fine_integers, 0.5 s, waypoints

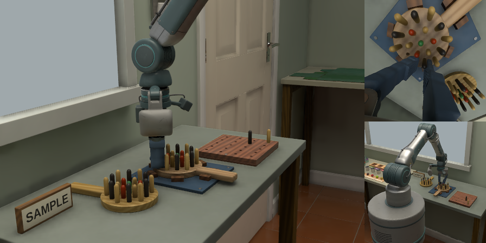R 662 -36 858, -1 1 -100, -43 90 1, 16. Base. Camera 235 839 1200, 37 -90 -25, -93 -38 -2
66235,-3580,85767,6956,-30556,-195,1644,0,0,0

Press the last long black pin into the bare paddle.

66235,-3580,89767,7033,-30559,-14,1644,87,61,-8
